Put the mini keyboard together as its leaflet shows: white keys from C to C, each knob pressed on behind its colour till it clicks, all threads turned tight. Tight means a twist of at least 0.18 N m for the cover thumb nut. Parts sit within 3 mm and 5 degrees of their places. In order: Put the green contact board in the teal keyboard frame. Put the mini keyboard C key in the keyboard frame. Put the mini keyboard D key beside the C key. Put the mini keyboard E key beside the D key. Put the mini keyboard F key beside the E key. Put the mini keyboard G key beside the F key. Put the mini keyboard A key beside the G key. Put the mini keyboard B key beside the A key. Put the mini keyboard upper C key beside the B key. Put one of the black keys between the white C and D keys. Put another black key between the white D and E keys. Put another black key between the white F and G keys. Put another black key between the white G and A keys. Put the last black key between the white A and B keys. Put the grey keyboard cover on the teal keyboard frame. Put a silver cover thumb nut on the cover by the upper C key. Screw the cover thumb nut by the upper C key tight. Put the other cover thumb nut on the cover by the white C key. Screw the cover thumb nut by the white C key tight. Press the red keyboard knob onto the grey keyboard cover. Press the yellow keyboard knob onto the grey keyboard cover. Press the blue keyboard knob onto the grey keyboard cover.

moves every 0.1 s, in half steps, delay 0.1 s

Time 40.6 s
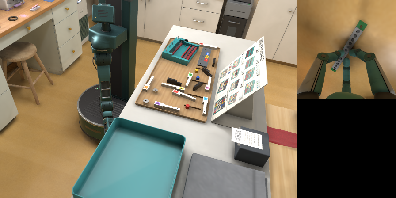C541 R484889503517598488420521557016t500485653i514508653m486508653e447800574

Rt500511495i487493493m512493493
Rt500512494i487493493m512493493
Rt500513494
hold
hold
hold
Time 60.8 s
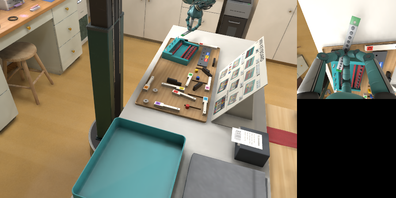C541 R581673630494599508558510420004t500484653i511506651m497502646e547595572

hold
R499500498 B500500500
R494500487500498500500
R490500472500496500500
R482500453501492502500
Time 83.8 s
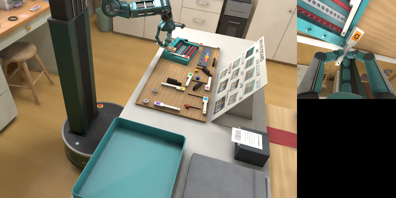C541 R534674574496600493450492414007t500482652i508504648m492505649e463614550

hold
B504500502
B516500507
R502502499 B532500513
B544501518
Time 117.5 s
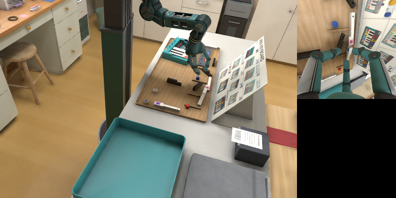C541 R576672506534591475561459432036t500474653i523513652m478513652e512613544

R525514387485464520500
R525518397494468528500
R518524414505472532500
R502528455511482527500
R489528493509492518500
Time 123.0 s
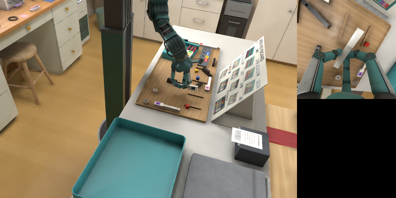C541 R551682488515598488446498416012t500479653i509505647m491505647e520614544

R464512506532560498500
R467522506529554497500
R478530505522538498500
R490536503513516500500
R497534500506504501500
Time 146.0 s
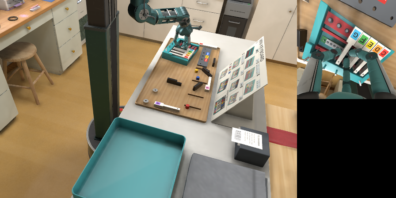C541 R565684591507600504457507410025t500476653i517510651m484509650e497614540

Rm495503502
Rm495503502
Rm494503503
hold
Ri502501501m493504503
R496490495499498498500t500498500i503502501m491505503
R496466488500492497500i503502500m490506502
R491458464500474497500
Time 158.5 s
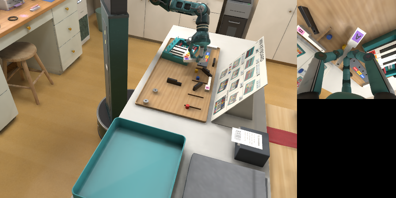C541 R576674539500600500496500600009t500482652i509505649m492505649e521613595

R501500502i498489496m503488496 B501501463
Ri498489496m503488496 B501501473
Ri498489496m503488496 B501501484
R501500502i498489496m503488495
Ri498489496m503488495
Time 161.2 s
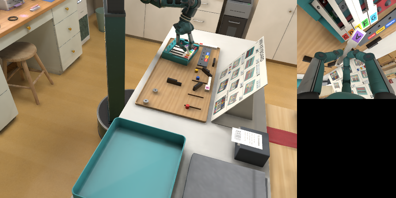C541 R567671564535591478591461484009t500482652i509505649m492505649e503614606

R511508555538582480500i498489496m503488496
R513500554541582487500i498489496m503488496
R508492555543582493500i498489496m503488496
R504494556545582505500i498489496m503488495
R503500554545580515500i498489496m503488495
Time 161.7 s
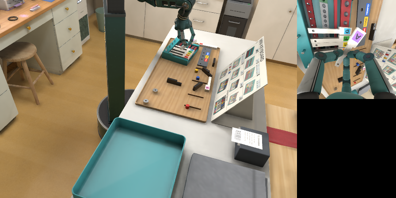C541 R568672578532593482550467420009t500482652i509505649m492505649e501613607

R504506553544580519500i498489496m503488495
R504510553536580519500i498489496m503488496
R505512550528578516500i498489496m503488496
R504516546520568512500i498489496m503488496
R501526533513548510500i498489496m503488496
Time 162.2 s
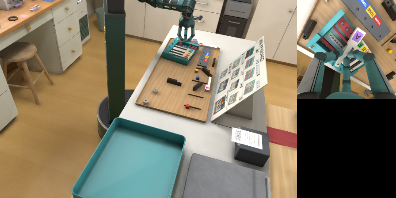C541 R568674593508600500481502402009t500482652i509505649m492505649e501613606

R499530518508528507500i498489496m503488495
R501520507i498489496m503488495
Ri498489496m503488495
Ri498489496m503488496
Ri498489496m503488496
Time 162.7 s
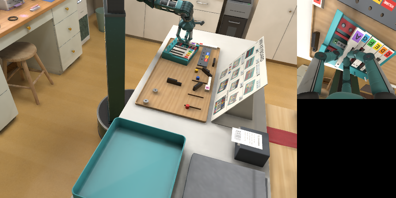C541 R567679598502600505457506410009t500482652i509505649m492505649e499613607

R502500499i498489496m503488496
R503506495497502500500i498489497m503488496
R507510492494502502500i498489497m503488496
R505510493i498489496m503488496
R502508496i498489496m503488496
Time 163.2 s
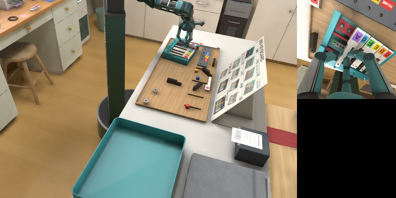C541 R568681597502600503457503410009t500482652i509505649m492505649e500613606

R500510500i498489496m503488496
R500512500i498489496m503488495
R500510500i498489496m503488495
R500506500i498489496m503488495
R500504500i498489496m503488496
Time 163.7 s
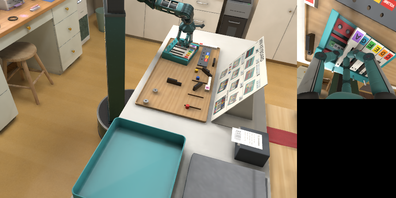C541 R568683597502600503457503410009t500482652i509505649m492505649e501613606

Ri498489496m503488496
Ri498489496m503488496
Ri498489496m503488496
Rt500515493i497494498m504494497
Rt500504498i499498499m501498499
Rt500499500i501500500m499500500
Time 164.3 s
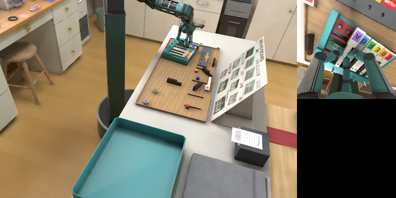C541 R568684597502600503457503410009t500481652i509505649m491505649e501613606

Rt500499500i501501500m499501500
Rt500499499i502501500m498501500
Rt500499499i503502500m497502500
Rt500498499i503502500m497502500
hold
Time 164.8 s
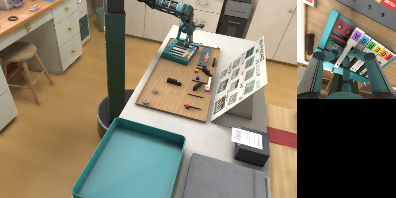C541 R568684597502600503457503410014t500478652i511506649m490506649e501613606

Rt500500501i503502501m496502501
Ri505503502m495503502
Ri505503502m494503502
Ri504503502m495503502
hold
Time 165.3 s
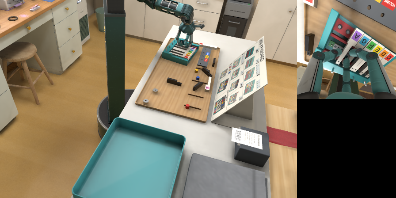C541 R568684597502600503457503410025t500477653i517510651m483510651e501613606

R500494500t500497500i505503501m496503501
R501474494500502500500t500491500i509505501m490506501
R504458479498508501500t500486500i513507501m487507501
R512464444497526503500t500484499i515509500m485509500
R518478411497542503500t500483500i516509500m485509500
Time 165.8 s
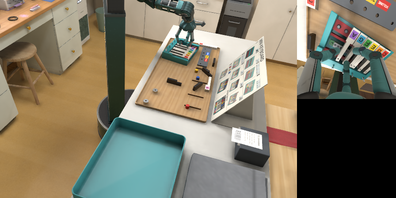C541 R569677593502600502452502412050t500466653i528516653m471517653e502614606

R521490393497548503500t500483500i516509500m484509500
R523498386495550504500t500485500i513508500m487508500
R523500386495552507500t500491500
R522500387495552507500
R522500387497552505500
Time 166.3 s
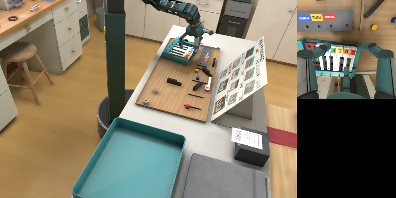C541 R575676563498600499417498444094t500444653i548528653m452528653e515614597

R523500386497552505500
R523500386497550505500
R522500387497550505500
R519502397497546505500
R518504414498540504500
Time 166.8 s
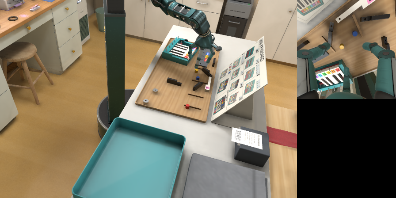C541 R580676535492600500401492485096t500444653i548528653m451528652e526611583

R512514442497528503500
R506522467497514503500
R503514487498506501500
hold
hold
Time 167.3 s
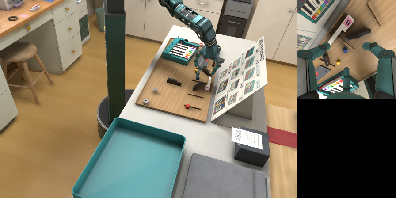C541 R583679520489599502401489508096t500444653i548528653m451528652e533606572

R498502501
hold
R498510501
R497522505499498498500
R497530505
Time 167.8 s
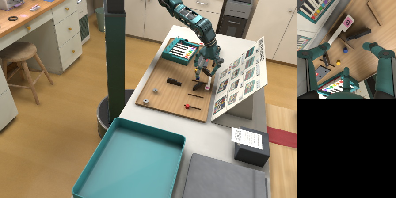C541 R583681521490599501401490507096t500444653i548528653m451528652e532606573

R498536504
R500530500
R500522500
R500512503
R498506507
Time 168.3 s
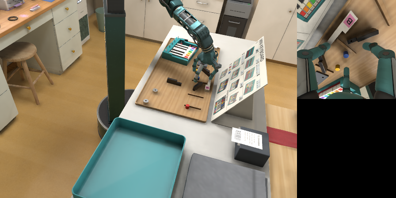C541 R583688521490600500401490507095t500444653i548528653m451528652e533605571

R496504514
R494504521
R493504523
R493504523
R494504521
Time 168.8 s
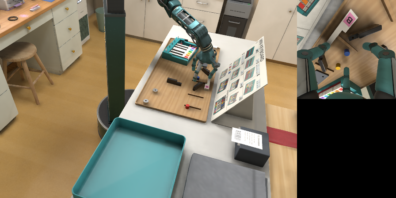C541 R582688525491600500401491507096t500443653i548528653m451528652e531607576

R495504517
R496502511
R498500507
hold
hold
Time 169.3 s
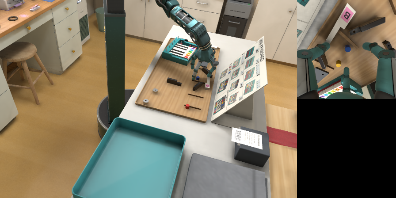C541 R581688528491600500401491507096t500443653i548528653m451528652e530608578

R498500501
R500494500t500504500i498499500m503498500
R500474500t500509500i493496500m508495500
R504448499t500512500i490494500m510494500
R513422497500504497500t500512500i490494500m510494500
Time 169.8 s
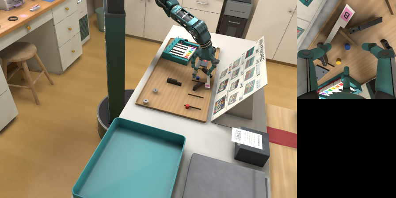C541 R581682528491600500401491507081t500452653i543525653m458524652e529609579

R523408494499506496500t500512500i490494500m510494500
R535414490501508494500t500512500i489494500m510494500
R543430486501512492500t500513500i489494500m510494500
R546458486500512490500t500513500i489494500m511494500
R540482489499510493500t500508500i489494500m511494500
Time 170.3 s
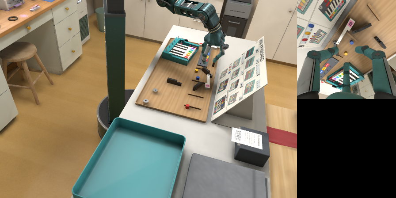C541 R591662525498600500401498516044t500472653i527516653m473516653e532608577

R522496492t500506500i495497500m505497500
Ri495497500m505497500
R500500500499500498500t500505498i495497498m504498498
Rt500509497i489494496m510494496
Rt500500501i499500500m501500500
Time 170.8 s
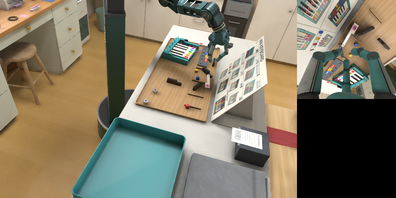C541 R594662524499600500402499518022t500481651i517510651m483510651e533607576

R500502500t500497501
R500512500e500510500
R500526500e500528500
R498540501e500540500
R500550500e500542500
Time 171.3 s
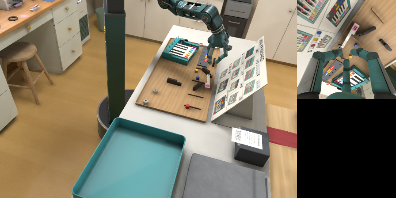C541 R594666524499600500402499518027t500478652i518511652m481511652e533610576

R501550502e500540500
R501544502e500540500
R500538500e500540500
R500538500e500540500
R500530500e502540499
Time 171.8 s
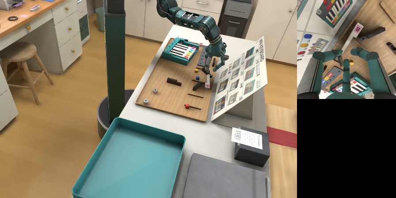C541 R594679524499600500402499518027t500478652i519511653m481511652e533621576

R500514500e502528499
hold
hold
hold
hold
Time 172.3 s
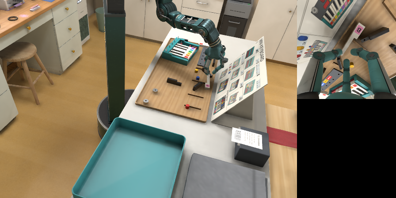C541 R594682524499600500402499518027t500478652i519511653m481511652e533627576

R498520501
R496540501500502500500
R496544501
R500538500
R500528500
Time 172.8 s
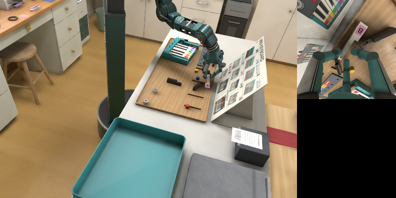C541 R593689524499600500402499519027t500478652i519511653m481511652e533627577

R500518500
R500510500
hold
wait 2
Rt500504500i496497500m504498500
hold
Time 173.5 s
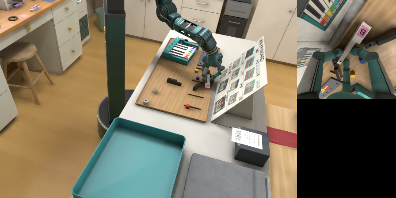C541 R593693524499600500402499519027t500478652i518511653m481511652e533627576

Rt500504500i495497500m504498500
Rt500499500m504498500
Rt500505497i493496496m507496496
Rt500512495i487492492m514492492
Rt500516492i482490488m518490488
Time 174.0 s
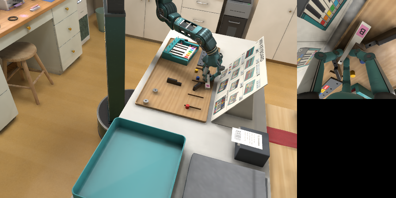C541 R593693524499600500402499519014t500481652i511507651m487507651e533627576

Rt500516492i486492491m514492491
Rt500518491m511493493
Rt500517492i490493494m509494495
Ri490493494m509494495
Rt500518492i490493494m508494495
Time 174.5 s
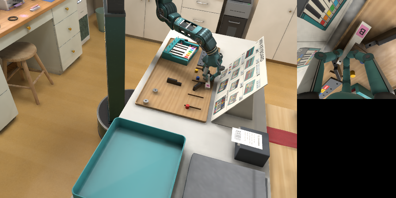C541 R593693524499600500402499519008t500481652i508504649m492505649e533627576

Ri490492493m508493494
R500494500t500518491i491492493m508493494
R500484500i491492493m508493495
R500472500i491492493m507493495
R500456500i491491493m507493495
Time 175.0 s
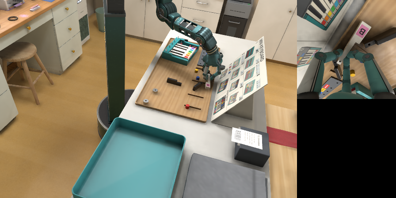C541 R593691524499600500402499519008t500481652i508504650m492505649e533627577

R497438513502494499500i492491494m507492495
R490426532502486499500i492491494m507492495
R481434559500474500500t500519490i492490493m506492495
R472460589500460500500i492490493m506492495
R467480606502450499500i493490493m506491495
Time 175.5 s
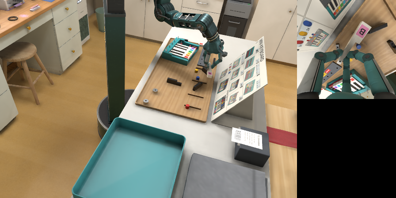C541 R591674533501600500400501504008t500481652i508504650m492505649e527630584

R466486610502448499500i493490493m505491495
R466488610503448497500i493489494m505491495
R466490610503448497500i493489494m505491495
R464490611503448497500i494489494m505491496
R464492611503448500500i494489494m504491496
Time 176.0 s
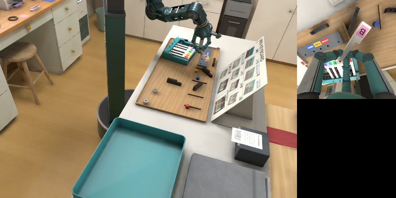C541 R581670563503600501410503457008t500481652i508504650m492505649e515634598

R465496613503446500500i494489494m504491496
R467498612504446499500t500520490i494489494m504491496
R467500606504450499500i495489494m504491496
R470502596504454499500t500520489i495489494m503491496
R475502580504462499500i495489494m503491496
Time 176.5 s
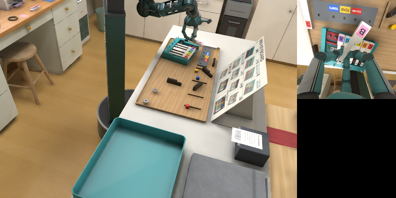C541 R571669593503600503440504420008t500481652i508505650m492505649e503633605

R481500562504472499500i495489494m503491496
R487500538503482500500i495489495m503491497
R495502517i496489495m502491497
Ri496488495m502490497
R500500500i496488495m502490497
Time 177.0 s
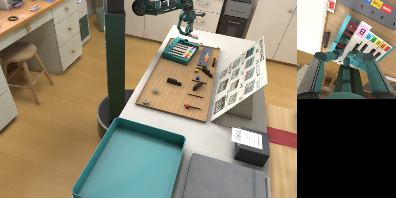C541 R568669604502600505456506410009t500481652i508505649m492505649e499633606

R500500500502500499500i496488495m502490497
Ri497488495m502490497
R500500500i497488495m502490497
R500504500i496488495m502490497
R500518500i496488495m502490497e502518499
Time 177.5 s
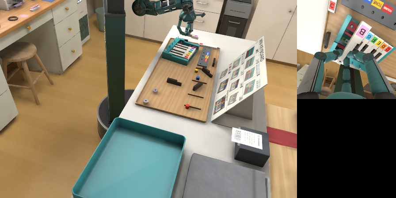C541 R568669604503600506456507410009t500481652i508505649m492505649e499633606

R500534500i496488495m502490497e502536499
R500540500i496488495m502490497e502544499
R500536500i496488496m502490497e502542499
R500526500i496488495m502490496e502532499
R500512500i496488495m502490497
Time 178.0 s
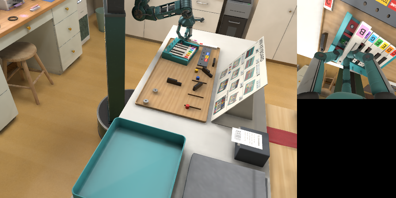C541 R568678604503600506456507410009t500481652i508505650m491505650e499643606

Ri496488495m502490497
Ri496488495m502490497
Ri496488495m502490497
Ri496488495m502490497
R500502500498500501500i496488495m502490497
R502512499497500503500i496488495m502490497
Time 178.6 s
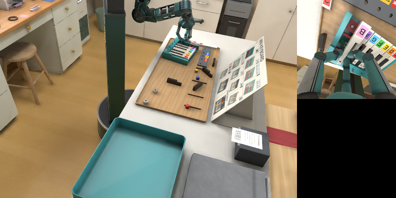C541 R568679604503600506456507410009t500481652i508505650m491505650e499643606

R503520497494502502500i496488495m502490497
R502522499i496488495m502490496
R500518500i496488495m502490496
R500510500i496488495m502490497
Ri496488495m502490497
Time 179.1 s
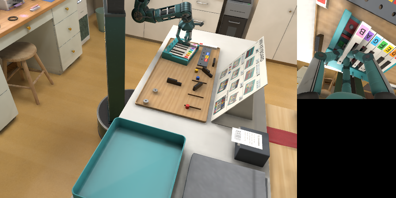C541 R568684604501600503455503411009t500481652i508505650m491505649e498643606

Ri496488495m502490497
Ri496488495m502490497
Rt500514493i496494497m502495498
Rt500504498i499498499m500498499
Rt500499500i501500500m499500500
Rt500499500i501501500m499501500
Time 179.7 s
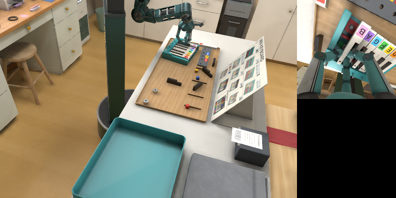C541 R568684604502600503455503411010t500479652i508505650m491505649e498643606

Rt500499499i502501500m498501500
Rt500499499i503502500m497502500
Rt500498499i503502500m496502500
Rt500498500i503502500
Ri504503500m496502501
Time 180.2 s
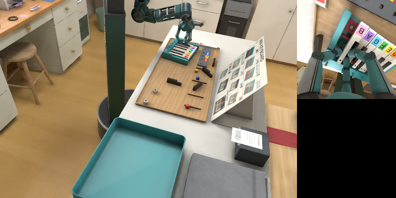C541 R568684604502600503455503411017t500477652i512507650m488507649e498643606

Rt500501500i506503501m495503502
Ri506503502m495503502
Rt500501501m496502502
hold
R500498500i503502502m497502502
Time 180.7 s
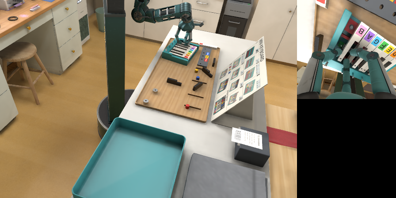C541 R568684604502600503455503411025t500477652i517510651m483510651e498643606

R500488500
R500476500m497502501
R500464500m499501500
R500458500
R500474500
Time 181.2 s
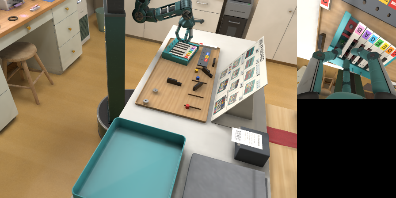C541 R568677604502600503455503411030t500477653i520512653m480512653e500643605

R500492500
hold
hold
R500500500
R500490500e502490499
R500474500e502474499
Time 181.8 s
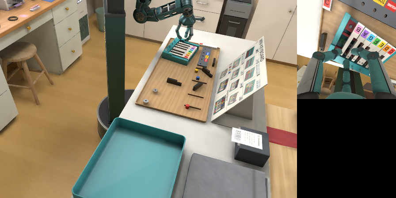C541 R568675604501600503455503411030t500477653i520512653m480512653e501643605

R500460500e502462499
R500450500e506460498
R500452500e506460498
R500458500e502460499
R500462500e500460500
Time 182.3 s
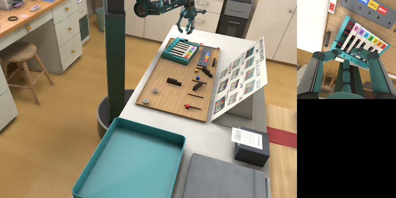C541 R568662604502600503455503411030t500477653i520512653m480512653e502632604

R500464500e500460500
R500468500e498460501
R500478500e496464501
hold
hold
